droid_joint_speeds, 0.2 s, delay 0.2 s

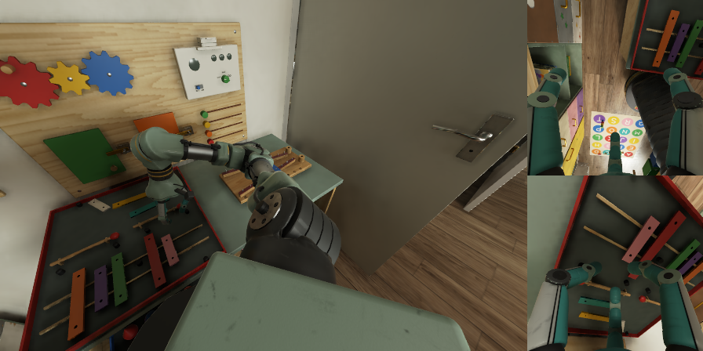R joints 44 59 -30 118 131 -135 43, 424 -335 111, 8 15 -99, 61 77 17, 43, tips 0 -30 147, 26 15 146, -25 15 146. L joints 113 19 -103 70 -105 113 -78, 578 117 274, 0 0 -100, 0 -100 0, 142, tips 0 82 147, 71 -41 147, -71 -41 147. Torso joints 235. Base. Head -75 41. Camera 48 -83 578, 20 -72 -66, -96 -27 0

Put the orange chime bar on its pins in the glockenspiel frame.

[0.54, -0.57, -0.66, -0.32, -0.06, -0.04, 0.45, 0.70, 0.000, 0.000, 0.000, 0.000, 0.000, 0.000, 0.000, 0.000, 0.000, 0.00, 0.00, 0.00, 0.00, 0.00, 0.00, 0.00, 0.00, 0.000, 0.000, 0.000, 0.000, 0.000, 0.000, 0.000, 0.000, 0.000, -0.002, 0.000, 0.000, 0.00, 0.00, 0.00]
